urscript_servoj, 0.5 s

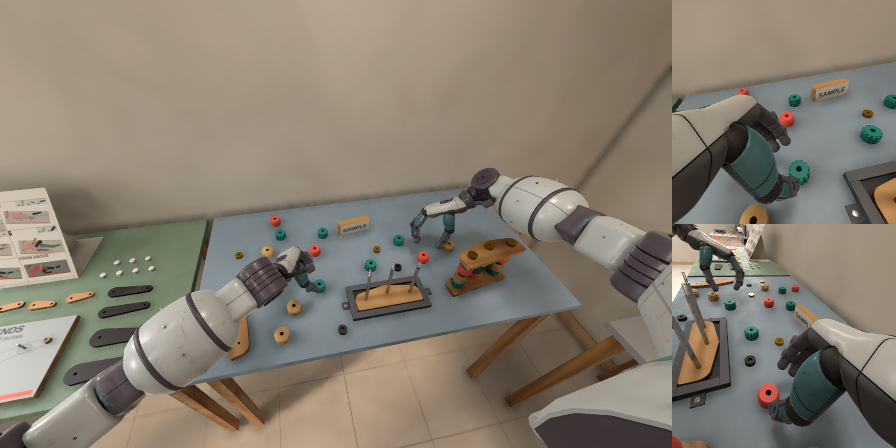R joints 56 59 -55 62 119 -72 -57, 639 -491 856, -32 28 -91, 65 76 1, 49, tips 21 23 153, 34 93 155, 9 93 154. L joints 46 31 -62 111 17 -63 78, 602 -71 858, 1 -43 -90, -100 -1 -1, 50, tips 21 -23 153, 34 -93 155, 9 -94 154. Torso joints 545. Camera 138 -22 1528, 69 -19 -70, -27 -96 0
servoj([0.9806, 1.0270, -0.9587, 1.0804, 2.0785, -1.2613, -0.9894]) # right
rq_move(149) # right
set_thumb([0.021, 0.023, 0.153]) # right
set_index([0.034, 0.093, 0.155]) # right
set_middle([0.009, 0.093, 0.154]) # right
servoj([0.7983, 0.5394, -1.0881, 1.9412, 0.2948, -1.0980, 1.3667]) # left
rq_move(147) # left
set_thumb([0.021, -0.023, 0.153]) # left
set_index([0.034, -0.093, 0.155]) # left
set_middle([0.009, -0.094, 0.154]) # left
set_torso([0.545])

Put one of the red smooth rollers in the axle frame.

servoj([0.9223, 1.0165, -0.9871, 1.0940, 2.0908, -1.1870, -1.0240]) # right
rq_move(172) # right
set_thumb([0.021, 0.030, 0.153]) # right
set_index([0.034, 0.087, 0.155]) # right
set_middle([0.009, 0.086, 0.154]) # right
rq_move(146) # left
set_thumb([0.022, -0.022, 0.153]) # left
set_middle([0.010, -0.094, 0.154]) # left
